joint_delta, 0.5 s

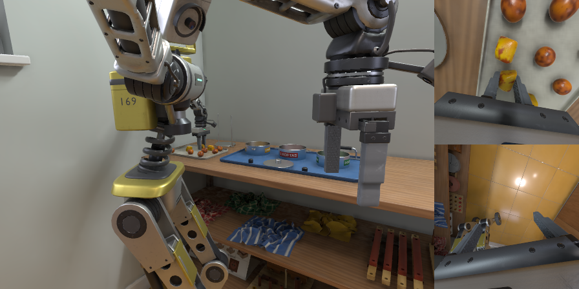R joints -16 117 8 107 112 -74 19, 376 -413 212, 0 0 -100, 0 -100 0, 110. L joints 60 122 -120 80 -53 43 -93, -4 674 19, 0 0 -100, -48 -88 0, 29. Torso joints 414. Base. Camera 239 -756 332, -10 97 -20, 99 10 -4

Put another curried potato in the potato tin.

L392505668547478557670499 B500500500
